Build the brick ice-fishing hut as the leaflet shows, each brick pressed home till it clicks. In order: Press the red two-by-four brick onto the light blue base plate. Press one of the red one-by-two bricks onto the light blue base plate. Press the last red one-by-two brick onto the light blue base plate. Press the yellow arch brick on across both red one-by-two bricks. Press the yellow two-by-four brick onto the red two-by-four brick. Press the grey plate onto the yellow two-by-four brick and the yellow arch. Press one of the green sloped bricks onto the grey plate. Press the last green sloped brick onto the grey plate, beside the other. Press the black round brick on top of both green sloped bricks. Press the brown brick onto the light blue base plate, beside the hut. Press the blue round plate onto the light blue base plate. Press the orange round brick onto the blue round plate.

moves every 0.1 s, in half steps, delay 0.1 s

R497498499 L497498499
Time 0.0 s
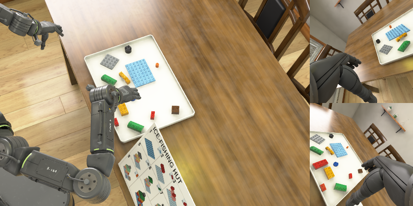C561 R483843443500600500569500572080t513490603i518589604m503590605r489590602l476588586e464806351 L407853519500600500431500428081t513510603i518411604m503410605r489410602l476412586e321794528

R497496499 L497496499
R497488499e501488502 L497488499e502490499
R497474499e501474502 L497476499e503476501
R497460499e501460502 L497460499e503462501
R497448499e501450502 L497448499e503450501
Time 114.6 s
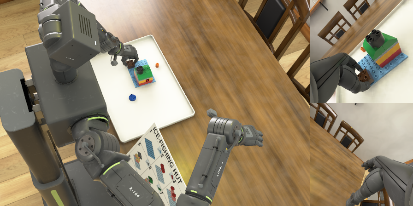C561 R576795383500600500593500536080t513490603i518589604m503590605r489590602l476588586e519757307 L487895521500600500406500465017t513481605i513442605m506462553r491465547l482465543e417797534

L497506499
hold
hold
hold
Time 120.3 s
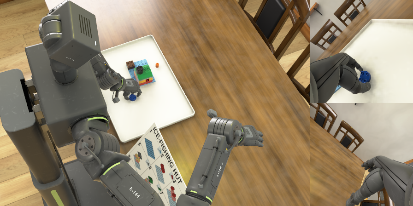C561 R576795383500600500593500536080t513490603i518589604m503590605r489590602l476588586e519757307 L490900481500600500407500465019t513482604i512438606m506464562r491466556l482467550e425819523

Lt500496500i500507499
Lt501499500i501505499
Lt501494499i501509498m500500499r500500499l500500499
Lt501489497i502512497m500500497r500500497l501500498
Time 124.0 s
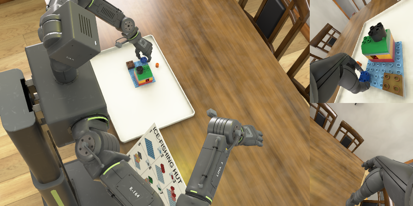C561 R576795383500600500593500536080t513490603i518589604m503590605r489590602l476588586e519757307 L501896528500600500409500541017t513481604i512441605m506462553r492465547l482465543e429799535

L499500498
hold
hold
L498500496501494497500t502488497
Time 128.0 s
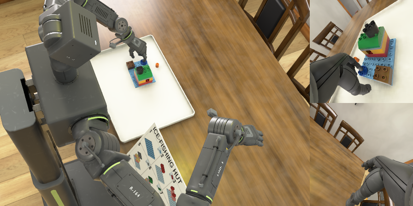C561 R576795384500600500593500536080t513490603i518589604m503590605r489590602l476588586e519757307 L495896529501600500407501536025t512487604i513435605m505464562r491466555l482468550e424799535

hold
hold
hold
hold
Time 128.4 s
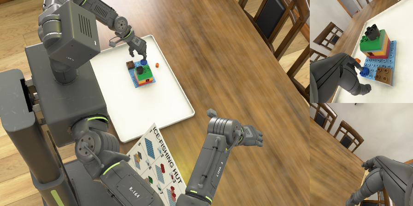C561 R576795383500600500593500536080t513490603i518589604m503590605r489590602l476588586e519757307 L495894529501600500407501536025t512487604i513435605m505464562r491466555l482468550e423797535

L504488498t501495500i500505500
L512476497500498500500
L541472489500494500500t500496500i499505500e534480510
L570476480500490500500t500499500i500501500
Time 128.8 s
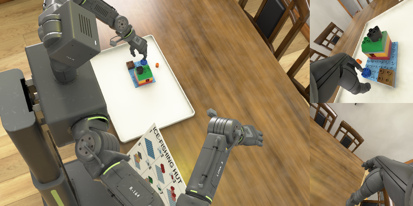C561 R576795383500600500593500536080t513490603i518589604m503590605r489590602l476588586e519757307 L496892529501600500407501536019t513483604i513439605m506464562r491466555l482468550e423796536

L596484474501486502500t500495499i500506499m500500499r500500499l501500499
L604490472501486502500t500501500i500501500m499500500r501500500l501500500
L587496478501488502500t500497500i500505499
L561500484500492500500t500500501i500498501m500500501r500500501
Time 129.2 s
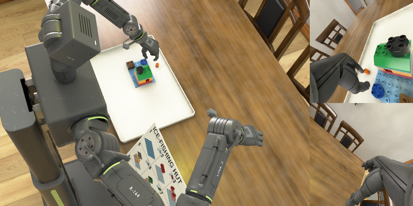C561 R576795383500600500593500536080t513490603i518589604m503590605r489590602l476588586e519757307 L511890525500600500404500529016t513481604i513442605m505464562r492466555l482468550e435794537

L531502490t500497500i500503500r499500500
Lt500501500i500498500
Lt500501500
hold
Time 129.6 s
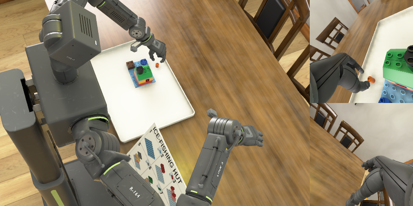C561 R575795383500600500593500536080t513490603i518589604m503590605r489590602l476588586e519757307 L517890523500600500404500527014t513480604i513443605m505464563r491466555l482468550e442795536

hold
L499508498
L499516498
L498528496498500501500
L499536498
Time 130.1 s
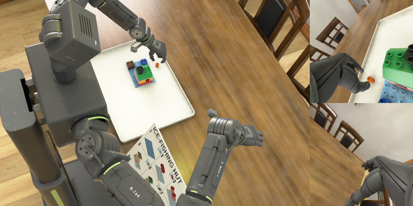C561 R576795383500600500593500536080t513490603i518589604m503590605r489590602l476588586e519757307 L517892523500600500404500527016t513481604i513441605m505464563r491466555l482468550e442795536

L497534499
L497528499
hold
hold
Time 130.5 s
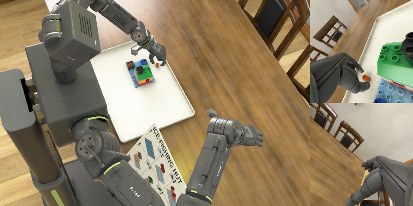C561 R576795383500600500593500536080t513490603i518589604m503590605r489590602l476588586e519757307 L517897523500600499404500527016t513481604i513441605m505464563r491466555l482468550e443800534

L497502499
hold
hold
hold
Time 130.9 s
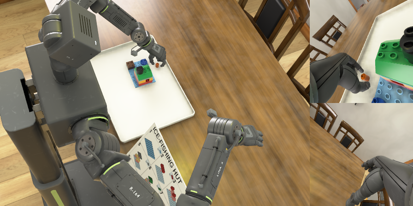C561 R576795383500600500593500536080t513490603i518589604m503590605r489590602l476588586e519757307 L517898523500600499404500527016t513481604i513441605m505464563r491466555l482468550e443801533

Lt500495500i500504500
L497498499
L496498500t500495500
Lt500496500i500504500
L496498500t500496500
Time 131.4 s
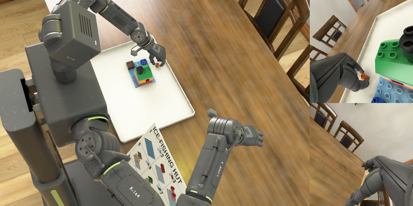C561 R576795383500600500593500536080t513490603i518589604m503590605r489590602l476588586e519757307 L517898523500600500404500527009t513476604i513445605m505464563r491466555l482468550e443801533

L496496500t500496500i500504500
L496488500t500496500i500504500
L491476500500502500500t500499499i500502499
L471460500500508500500t500494498i501506498m500500498r500500499l500500499
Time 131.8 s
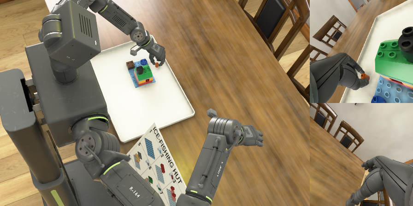C561 R576795383500600500593500536080t513490603i518589604m503590605r489590602l476588586e519757307 L516897523500600500404500527005t513473605i513447606m505464563r491466555l482468550e443800534

L445450500500514500500t501490496i502510496m500500497r500500497l500500498
L423458501500522500500t501488497i502510497l501500498
L414474501500524500500t501489497m500500497l501500498
L432494501500520500500i501510497m500500497r500500498l501500498
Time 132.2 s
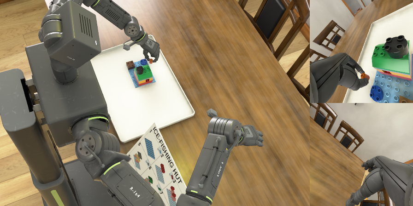C561 R576795383500600500593500536080t513490603i518589604m503590605r489590602l476588586e519757307 L508891524500600500406500534004t513472604i514448605m505463560r491466553l482467548e435795536

L456508501r500500498
L478514500m500500497r500500498l500500498
L491514500
Lm500500497r500500498l500500498
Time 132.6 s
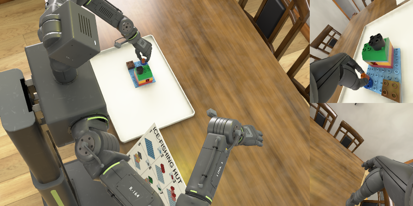C561 R576795383500600500593500536080t513490603i518589604m503590605r489590602l476588586e519757307 L501892524500600500409500541004t513472604i513448605m506463556r492467551l482467546e428795536

hold
hold
Lm500499498r500499498l500499499
hold
hold
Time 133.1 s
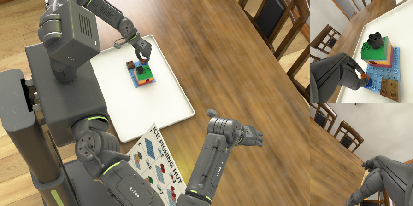C561 R576795383500600500593500536080t513490603i518589604m503590605r489590602l476588586e519757307 L500892524500600500409500541004t513472604i513448605m506463553r492466548l482467544e428796536

L498502501498500501500
L496504502
L496506502
L497506499
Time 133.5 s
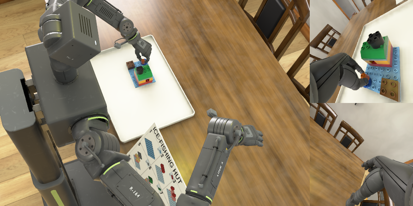C561 R576795383500600500593500536080t513490603i518589604m503590605r489590602l476588586e519757307 L500893524499600499409500541004t513472604i513448605m506462553r492466548l482466544e428796536

L497506499
L497506499
hold
hold
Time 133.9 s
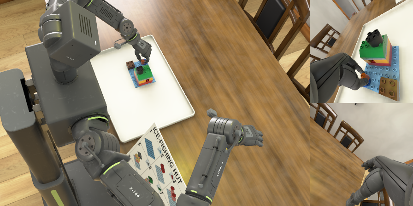C561 R576795383500600500593500536080t513490603i518589604m503590605r489590602l476588586e519757307 L500894525499600499409500541004t513472604i513448605m506462553r492466548l482466544e428797536

hold
L499504498
L499506498
L500508500
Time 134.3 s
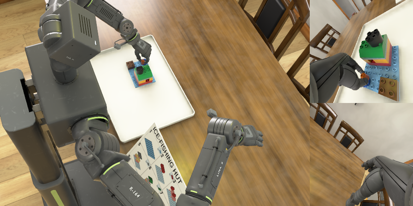C561 R576795383500600500593500536080t513490603i518589604m503590605r489590602l476588586e519757307 L500894524499600499409500541004t513472604i513448605m506462553r492466548l482466544e428798536

L498508501
hold
hold
hold
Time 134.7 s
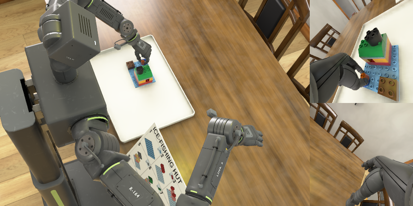C561 R575795383500600500593500536080t513490603i518589604m503590605r489590602l476588586e519757307 L500895525499600499409500541004t513472604i513448605m506462553r492466548l482466544e429798535

L499502498t500492498i501508498r500499500l500499499
L499500498t500497499i500503499l500499500
L499498498t500501500i500499500r500501500l500500501
L498496501t500501500i500498500r500501500l500501501
L498486501t500501500i500498500l500501500
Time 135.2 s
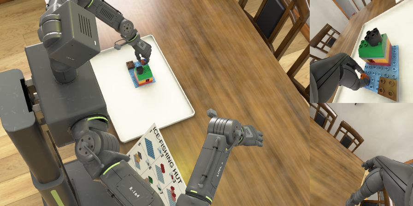C561 R576795383500600500593500536080t513490603i518589604m503590605r489590602l476588586e519757307 L500895524499600499409500541006t513473604i513448605m506462553r492465548l482466544e429798535

L497474499t500502500i500498500
L497448499t500506500i500495500m500500502r500500501l501500501e491460513
L497424499t500512500i500489500m500501505r500501502e484444517
L494400501t500516500i500484500m500502506r500499504l501501504e470434516
